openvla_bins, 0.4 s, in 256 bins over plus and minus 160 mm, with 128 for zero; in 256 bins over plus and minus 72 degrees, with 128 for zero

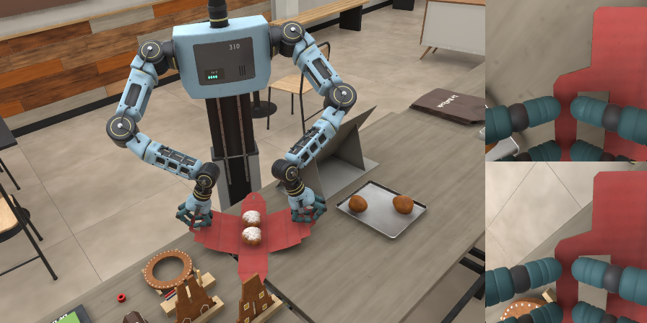R -177 218 1302, -31 79 54, 95 28 14, 6, tips 19 -10 109, 19 11 109, -19 12 109, -19 -10 109. L 239 193 1264, 48 74 47, -88 38 30, 6, tips 19 10 109, 19 -11 109, -19 -11 109, -19 11 109. Base. Camera 939, -10 -83 -55

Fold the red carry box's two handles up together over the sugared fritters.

140 106 113 128 123 135 0 128 128 128 128 128 128 128 128 128 128 128 128 111 108 116 127 133 121 0 128 128 128 128 128 128 128 128 128 128 128 128 128 128 128
